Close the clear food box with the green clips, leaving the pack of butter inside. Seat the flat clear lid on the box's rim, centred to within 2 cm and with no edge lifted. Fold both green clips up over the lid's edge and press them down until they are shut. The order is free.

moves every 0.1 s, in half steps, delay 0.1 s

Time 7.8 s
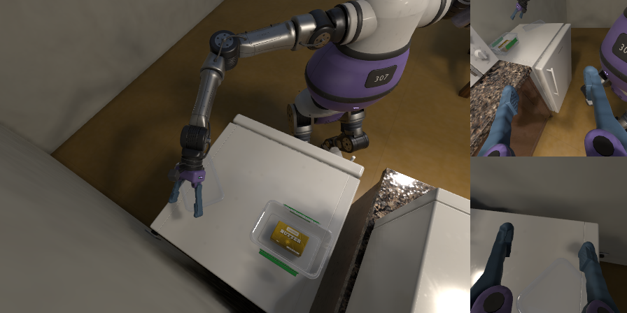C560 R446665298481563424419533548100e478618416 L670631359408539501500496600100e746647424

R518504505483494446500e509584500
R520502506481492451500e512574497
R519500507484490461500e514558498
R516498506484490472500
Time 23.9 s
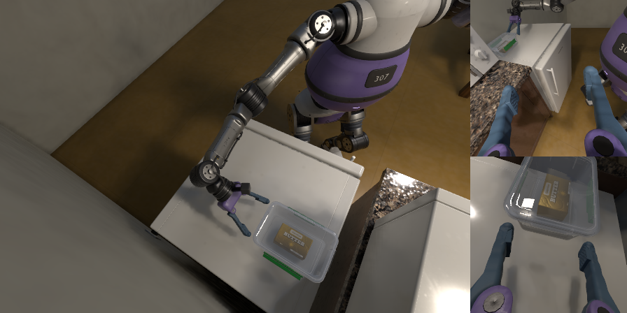C560 R502675293567562459448500415100e499645388 L670631359408539501500496600100e746646425

hold
R503498496
R506494495
R511492495
R509492496
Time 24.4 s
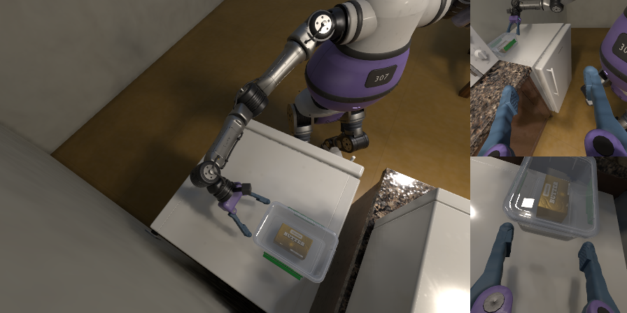C560 R503674292567562459448500415100e499645388 L670631359408539501500496600100e746646425

hold
R502498499
hold
hold
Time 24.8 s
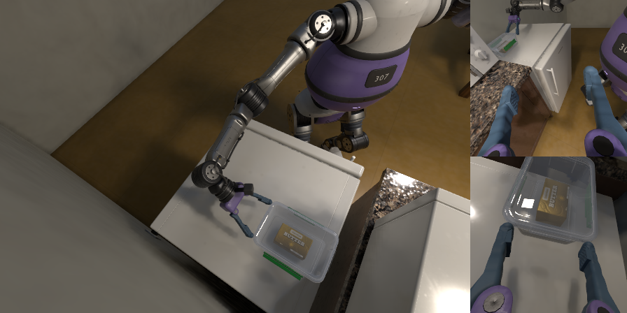C560 R504673292567562459448500415100e500645388 L670631359408539501500496600100e746646425

R493486503
R489468505
R510456493
R542454476500502500500
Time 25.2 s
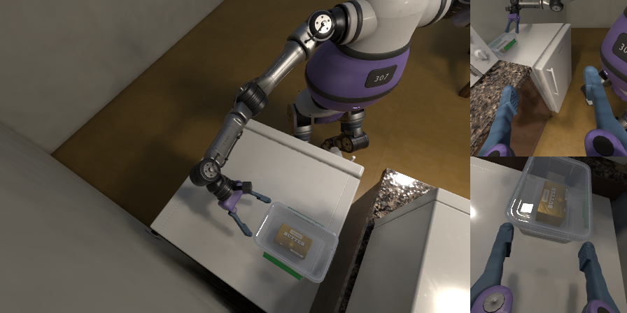C560 R503670292567562459448500415100e499644388 L670631359408539501500496600100e746646425

R569470458500504500500
R582490450500504500500
R589498444500504500500
R589500444500504500500
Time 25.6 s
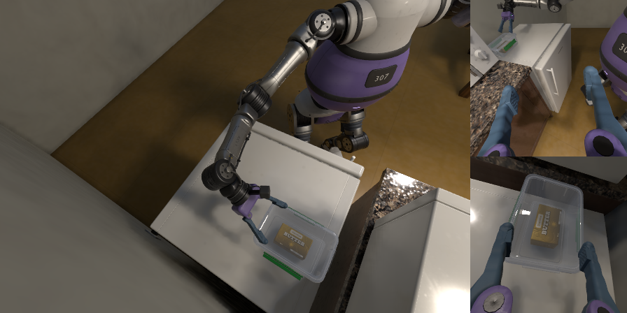C560 R516663284566562458446500416100e503643383 L670631359408539501500496600100e746646425

R587502445499504498500
R579506451497504499500
R548516470
R517526490500502500500
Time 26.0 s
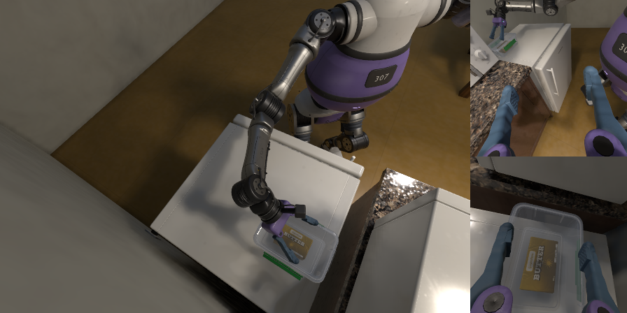C560 R535664273565561456444500417100e513643375 L670631359408539501500496600100e746646425

R499520498
hold
hold
hold
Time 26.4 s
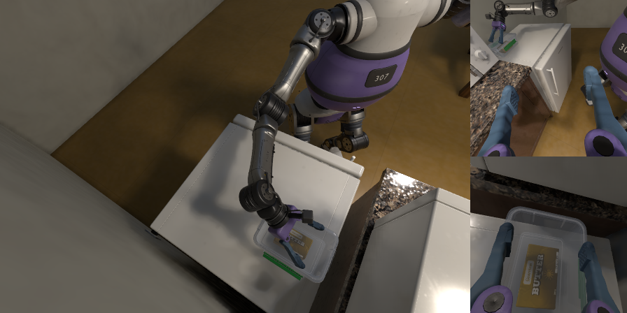C560 R537667271565561455443500418100e515644374 L670631359408539501500496600100e746646425

R500508500
R498510501501502502500
R497510504501510502500
R497512508501518502500e476534529
R498512510500520500500e476536534
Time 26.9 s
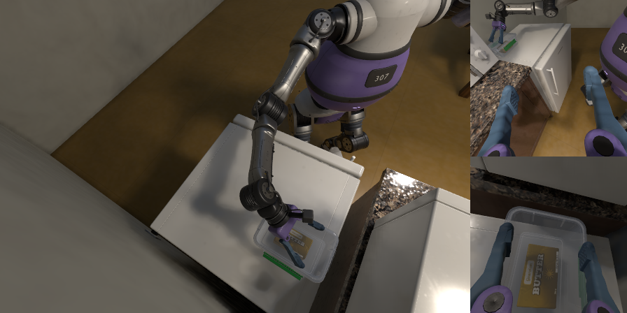C560 R537667272564561453441500419100e514646376 L670631359408539501500496600100e746646425

R498510510500520500500e476530534
R499510512503522501500
R499510512503522501500
R499510512501522502500
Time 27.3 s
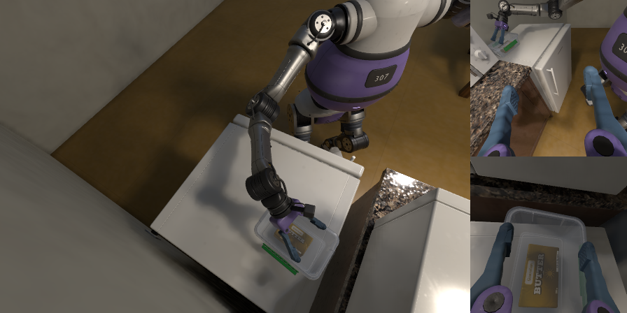C560 R537667274555561444429500430100e508652383 L670631359408539501500496600100e746647425

R498510510501520502500
hold
R499510503500504500500
hold
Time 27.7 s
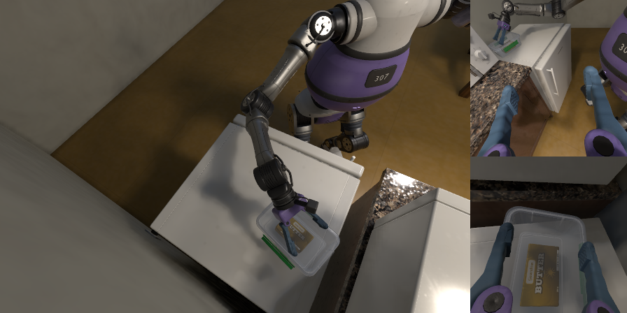C560 R537667275548561437420500440100e504654387 L670631359408539501500496600100e746647425

R501510502503500501500
hold
hold
R491484513
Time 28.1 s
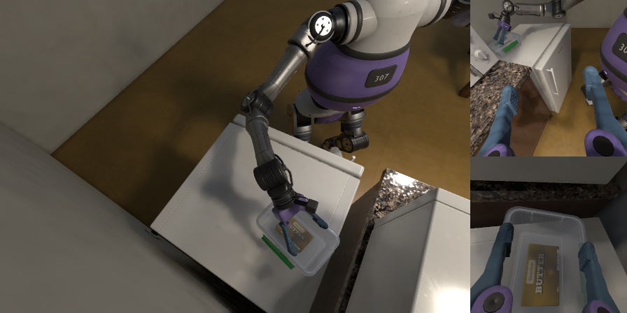C560 R537667275547561436420500440100e504654388 L670631359408539501500496600100e746646425

R476462525
R447464519497502499500
R421486507496504497500
R409498499496506497500
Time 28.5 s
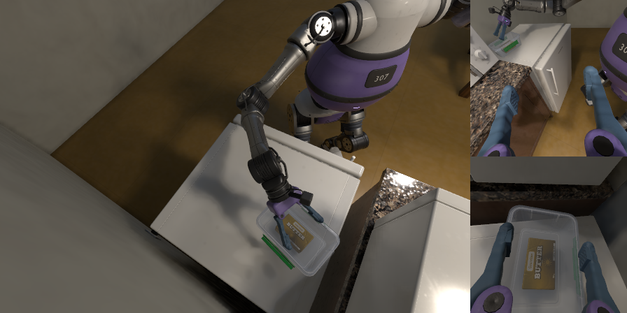C560 R531661279547561436419500441100e500651391 L670631359408539501500496600100e746647425

R407500500497506499500
R410500501497506499500
R409498499496506497500
R409500499496506497500
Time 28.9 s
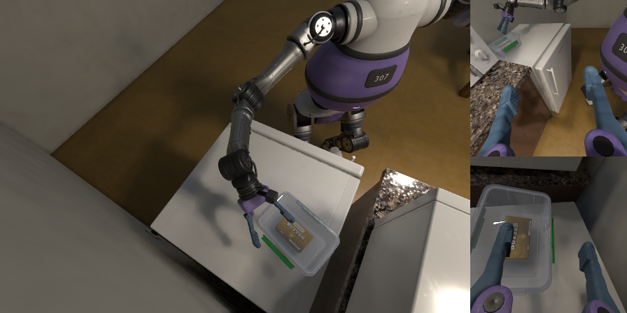C560 R511661279545559433417500444100e496648393 L670631359408539501500496600100e746646425

R409502499497506499500
R410506497496506500500
R417516493495508498500
R440542482496508497500
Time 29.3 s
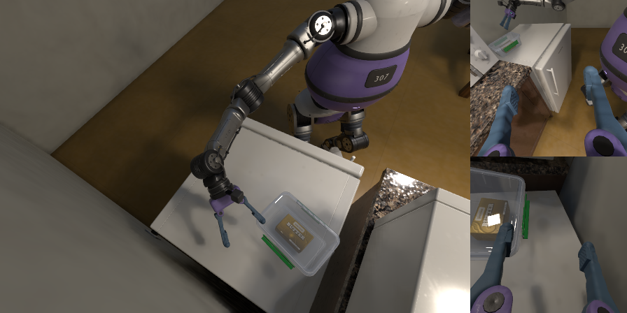C560 R490661279543556429415500447100e496644391 L670631359408539501500496600100e746646425

R468562475496508497500
R490548480
hold
hold
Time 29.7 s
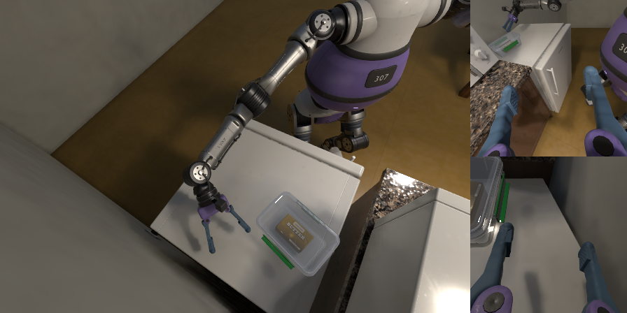C560 R482671275542553426413501451100e501642384 L670631359408539501500496600100e746647425

R500500500
R504508498
R523536493
R544564490
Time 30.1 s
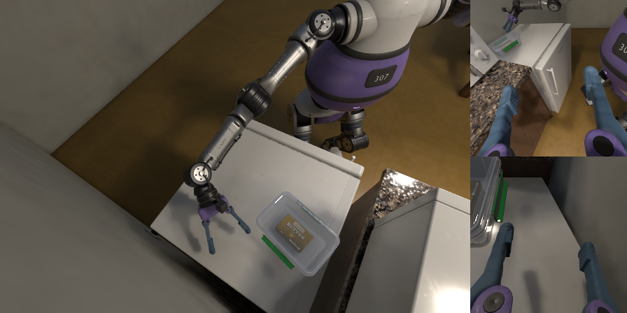C560 R482672275541553426412500452100e501642384 L670631359408539501500496600100e746646425

R547566491
R541548494
R535522499e506534513
R530506499e503524516
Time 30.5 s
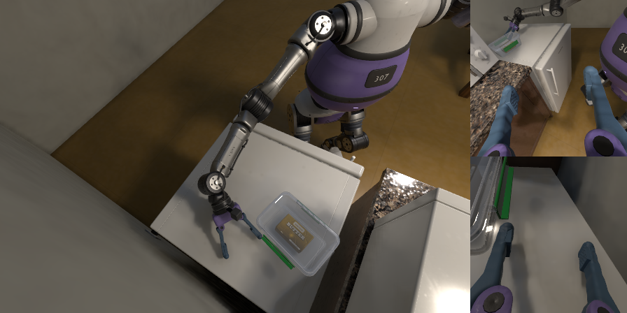C560 R491684273541553426412500452100e504650386 L670631359408539501500496600100e746646425

R514492498e502508508
R501482497e497494499
R491484491500500500500e505484487
R484490485
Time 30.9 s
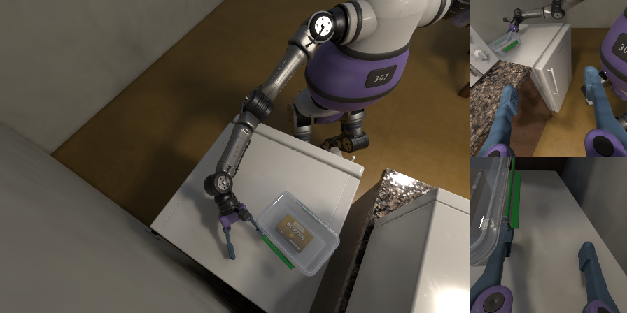C560 R495683273541553426412500452100e504653387 L670631359408539501500496600100e746647424

R485486483
R484478485
R489472492
R496468495
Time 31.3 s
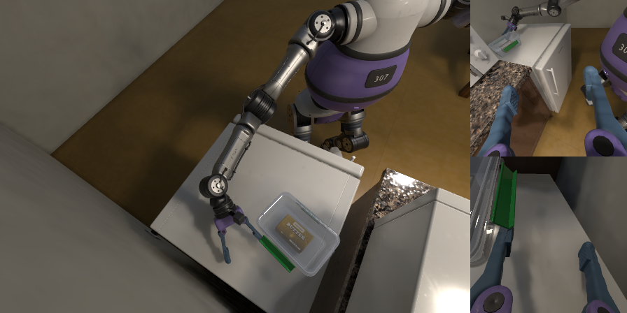C560 R492680269541553426412500452100e507646381 L670631359408539501500496600100e746647424

R501468502
R508468507
R509480509
R507492505
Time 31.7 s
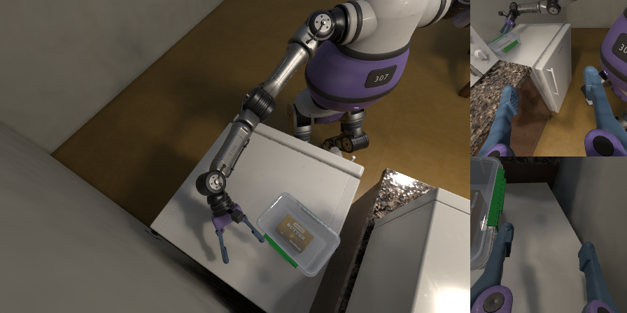C560 R492673269540553426412500452100e505646383 L670631359408539501500496600100e746647424

hold
hold
hold
R488458512
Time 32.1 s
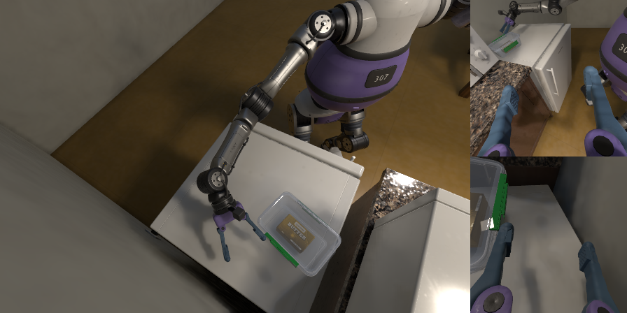C560 R493672270540553426412500452100e504647384 L670631359408539501500496600100e746647424

R483422528
R505440547
R541480558500498500500
R561500566
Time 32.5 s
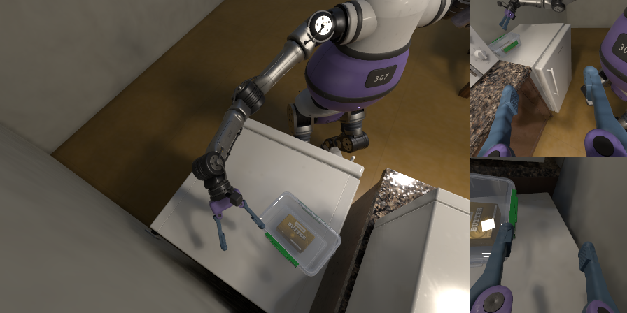C560 R493661278540553426412499452100e497646391 L670631359408539501500496600100e746647425

R569500575499496498500
R574500580
R573500578499496498500
R573500578500496500500
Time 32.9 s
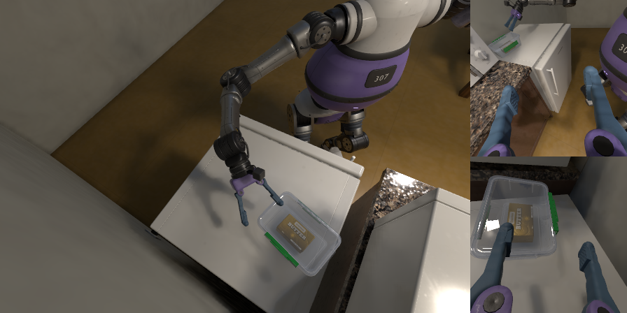C560 R508661294541553426413499451100e485647411 L670631359408539501500496600100e746647424

R573500578502496499500e490518562
R570500577
R568500576499496498500
R571504575
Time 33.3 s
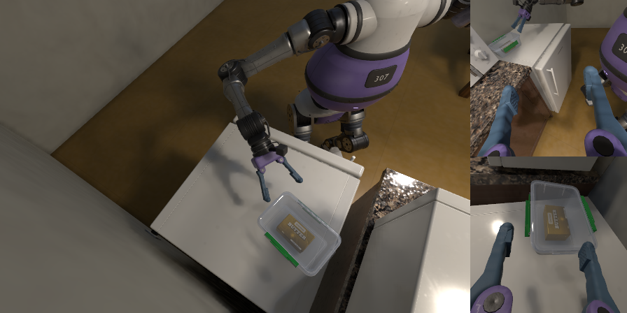C560 R524661311543553427414500449100e482650426 L670631359408539501500496600100e746647424

R572510572500498500500
R571532555500496500500
R567560528
R549556510
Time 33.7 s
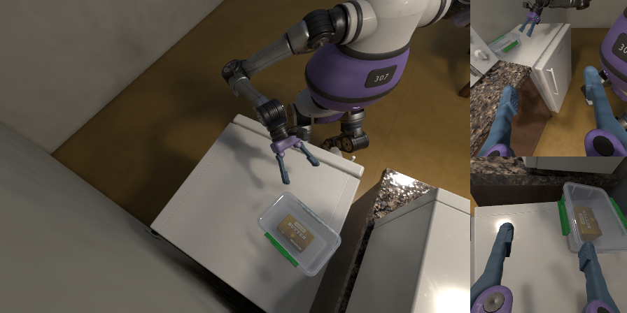C560 R540666325544553428415499447100e484657435 L670631359408539501500496600100e746647424

R521524503502498499500
hold
hold
hold
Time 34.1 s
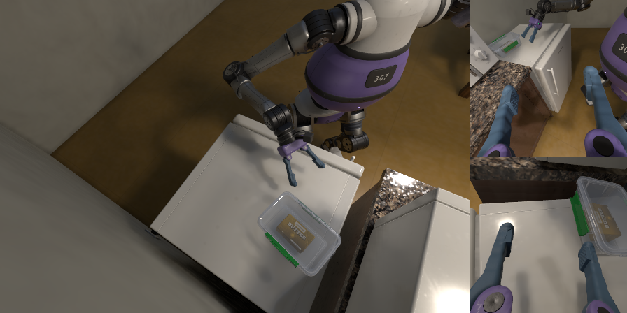C560 R544671325545553428415500447100e486659436 L670631359408539501500496600100e746647424

hold
R508536476
R518570454
R514566451
R507546459
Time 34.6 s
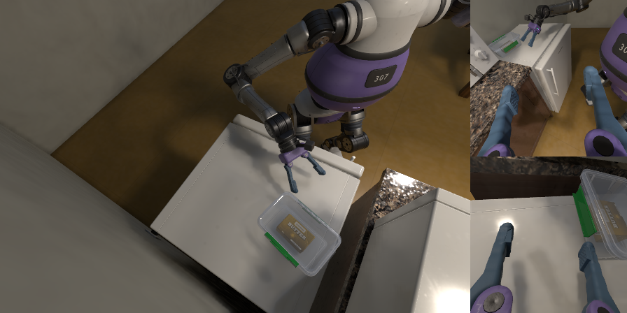C560 R546679320545553429415500447100e487660431 L670631359408539501500496600100e746647425

R503524465
R500506471
R499492485
R504482498
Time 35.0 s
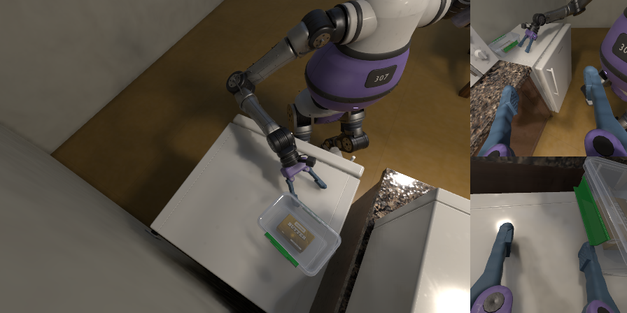C560 R547685312545553429416500446100e489663425 L670631359408539501500496600100e746647425

R509484509
R513488514
R517486516
R516480515
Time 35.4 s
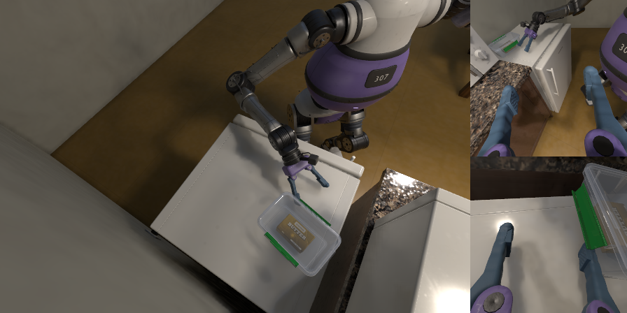C560 R549682314545553429415500447100e489662425 L670631359408539501500496600100e746647425

R511474510
R506470504
R499468498
R495468494
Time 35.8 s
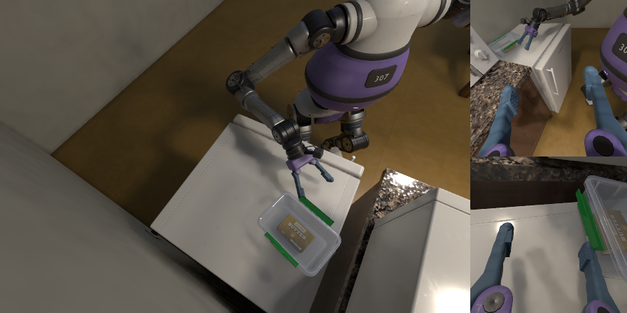C560 R551677316545553428415500447100e488662425 L670631359408539501500496600100e746647424

R492478493
R493490495
R496498497
hold
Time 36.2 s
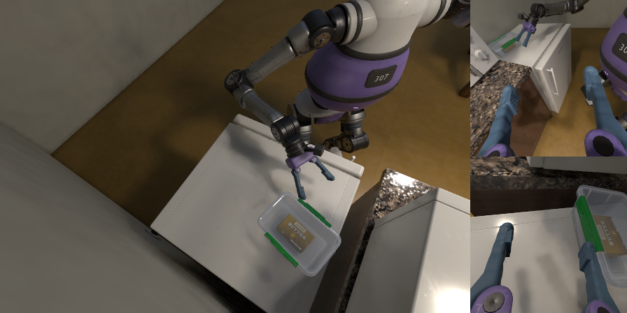C560 R550672315545553429415500447100e487659423 L670631359408539501500496600100e746647425

hold
R496464515
R491428533
R477426544
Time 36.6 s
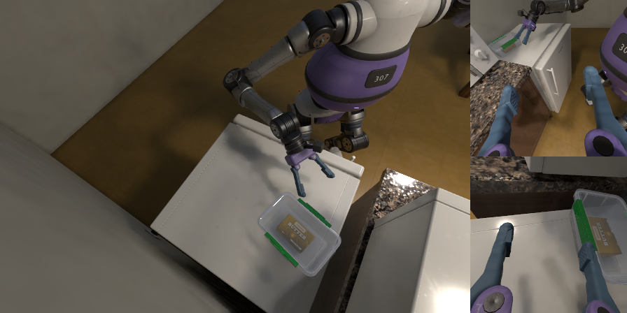C560 R549667317545553428415500447100e487658424 L670631359408539501500496600100e746647424

R460438550
R450444553500500500500
R453448549
R471468532
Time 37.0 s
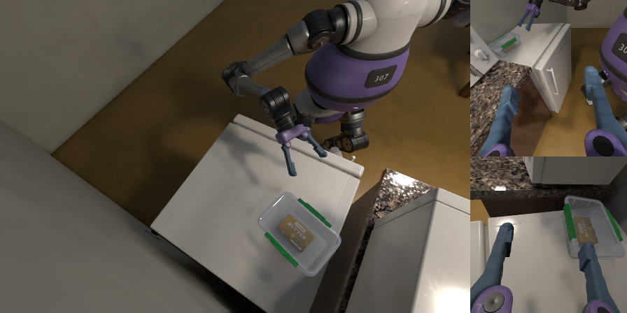C560 R540653328545553428415500447100e485657432 L670631359408539501500496600100e746647425

hold
hold
hold
hold
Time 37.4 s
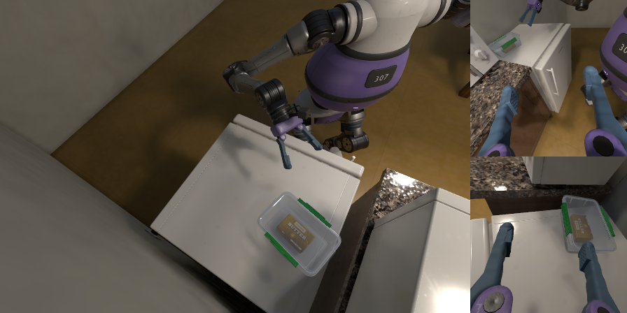C560 R538650330545553428415500447100e485658435 L670631359408539501500496600100e746647424

hold
hold
hold
hold
